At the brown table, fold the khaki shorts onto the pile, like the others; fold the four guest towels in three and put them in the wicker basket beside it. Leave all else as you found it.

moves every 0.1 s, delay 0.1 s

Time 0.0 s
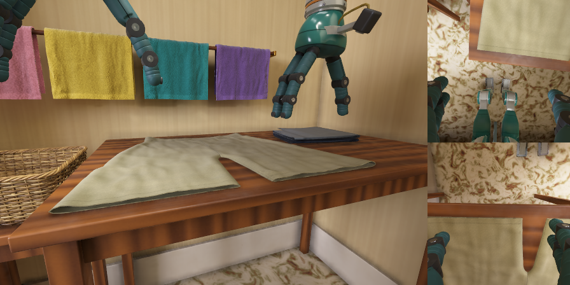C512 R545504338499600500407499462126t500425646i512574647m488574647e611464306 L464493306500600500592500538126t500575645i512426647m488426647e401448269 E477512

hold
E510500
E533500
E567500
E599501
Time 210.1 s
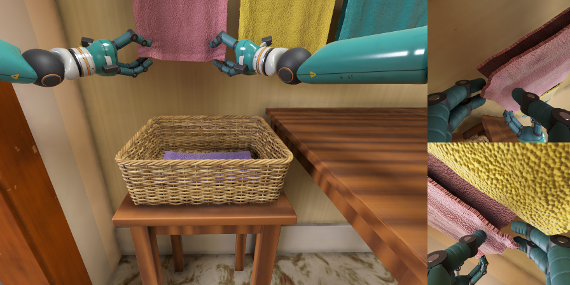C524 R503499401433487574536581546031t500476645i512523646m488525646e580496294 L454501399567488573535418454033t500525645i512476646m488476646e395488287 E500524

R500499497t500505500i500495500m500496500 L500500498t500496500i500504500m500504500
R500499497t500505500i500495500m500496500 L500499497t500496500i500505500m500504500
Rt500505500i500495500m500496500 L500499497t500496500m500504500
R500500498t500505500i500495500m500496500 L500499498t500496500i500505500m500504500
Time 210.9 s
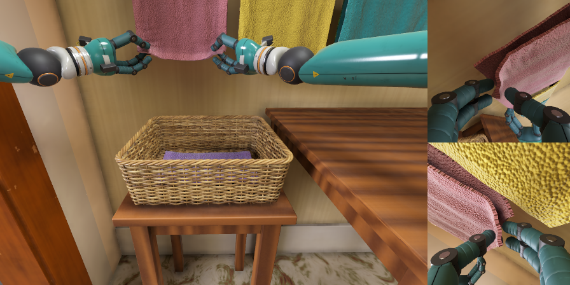C524 R503499399433487574536581546011t500487645i512513647m488516646e582498293 L454500397567487573535418454015t500516645i512486646m488484646e393488286 E500524

R500500499t500505500i500495500m500496500 L500500499501500500500t500496500i500505500m500504500
R500500499t500505500i500495500m500496500 Lt500496500i500505500m500505500
Rt500505500i500495500m500496500 Lt500496500i500505500m500505500
Rt500505500i500494500m500495500 Lt500496500i500505500m500505500
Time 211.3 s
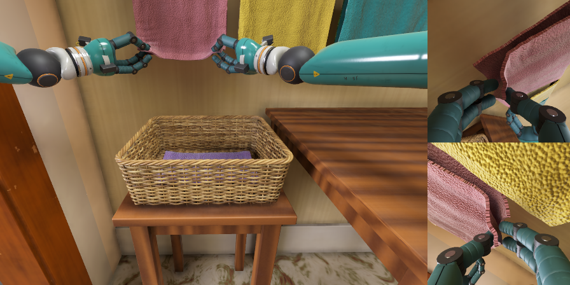C524 R503498399434487574536581546001t500492646i512508647m488512647e582498293 L454500397567487573535419453004t500511645i512492647m488490646e393488286 E500524

Ri500492499m500495500 Lt500496500i500505500m500505500
Rt500501499m500494500 Lt500496500i500506500m500505500
Ri500496498m500493499 Lt500495500i500506499m500505500
Rt500502498m500492499 Lt500498500m500506500
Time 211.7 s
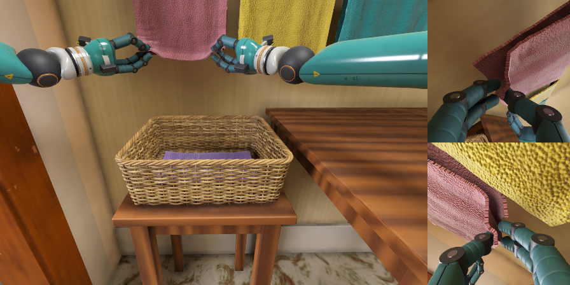C524 R503498399433487574536581546000t500491647i512507649m488509648e582498293 L454500397567487573535419454000t500510646i512495648m488494647e393488286 E500524

Rm500492499 Lt500493497i500508497m500505498
Rt500508497i500492497m500494498 Lt500483491i500516492m500513493
Rt500517491i500485493m500488493 Lt500474485i500522488m500519489
Rt500526485i500478489m500482489 Lt500472483i500524487m500521488
Rt500528483i500476487m500479488 Lt500473484m500520489
Rt500527484i500477488m500480489
hold
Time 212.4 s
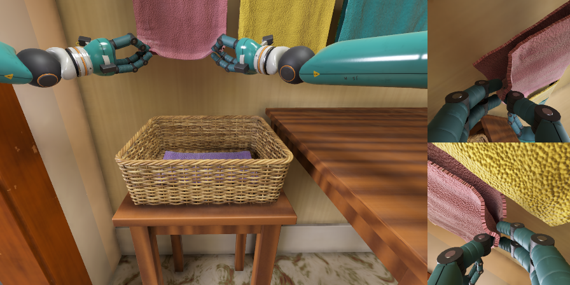C524 R503498399433487574536581546000t500492646i512505647m488505647e582498293 L454500397567487573535419453000t500508646i512497648m488496647e393488286 E500524

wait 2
R500500496499500501500 L500499496498500499500
R500500491497500502500 L500498491495500498500
R500499486496500503500 L499498487494501498500
R499499483496499503500 L500497485493501497500
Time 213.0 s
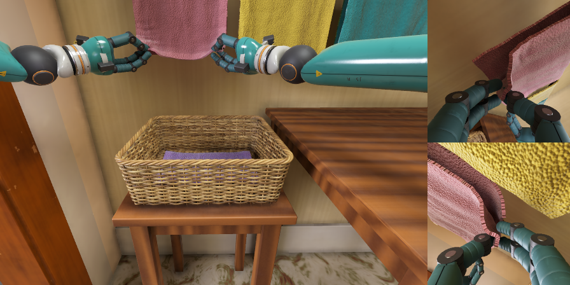C524 R503498396434488574534583544000t500492646i512505647m488505647e583500291 L454500394567489574533416457000t500508646i512497648m488496647e391487284 E500524

R499500481495499503500 L501497483492500497500
R499499480494499504500 L501497482492500497500
R499498479494499504500 L500496481491500496500
R499498479494500504500 L500496481490500496500
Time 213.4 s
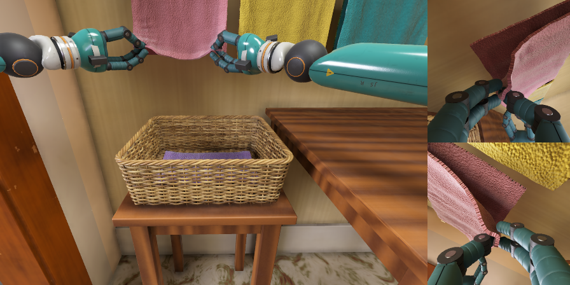C524 R503498388433491574529588537000t500492646i512505647m488505647e587507286 L454499387566495575529410467000t500508646i512497648m488496647e384485279 E500524

R499498480494500504500 L501496482490501496500
R499498481493499504500 L501497483490501496500
R499497483493499504500 L501496485490500496500
R499497486494500503500 L500495487491499497500
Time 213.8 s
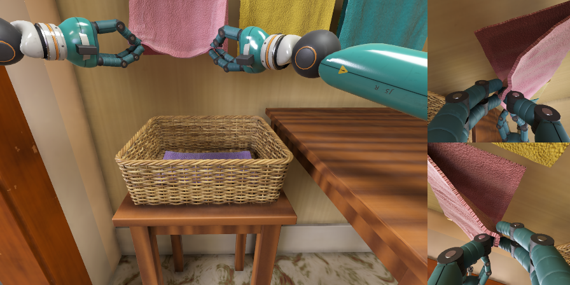C524 R503497379433494574523593529000t500493646i512505647m488505647e588516280 L454497379567502575524405482000t500508646i512497648m488497647e378481274 E500524

R500496490494500503500 L500495490491499497500
R500496493493500503500 L500495493490499497500
R500494495493500503500 L500493495490499498500
R500492496492500502500 L501492495490499498500
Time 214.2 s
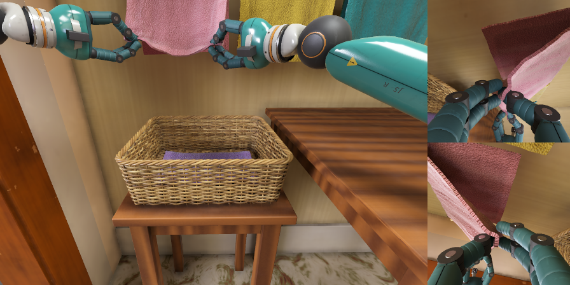C524 R503495375434498575519596519000t500493646i512505647m488505647e587520277 L454495375565510575520402496000t500508646i512497648m488497647e375477271 E500524

R500490496492500502500 L501491496489498498500
R500489496491500502500 L501489497488497499500
R500488496490500502500 L501487496488497499500
R500486497490500503500 L500487497488496499500
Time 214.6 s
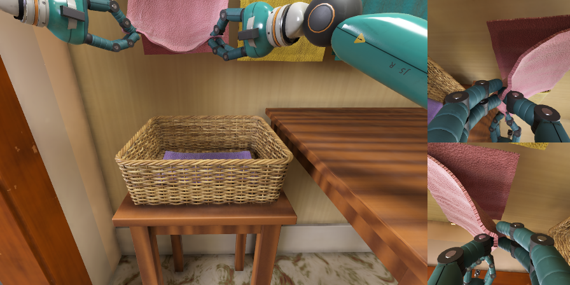C524 R503491374433506574516598507000t500493646i512505647m488505647e586519278 L454491374563521575517402513000t500507646i512497648m488497647e374468270 E500524

R500487498490500502500 L501487497488496499500
R500487498491500502500 L501487497489496499500
R500487498491501502500 L501486497489496499500
R500488498491501502500 L500488498490496500500
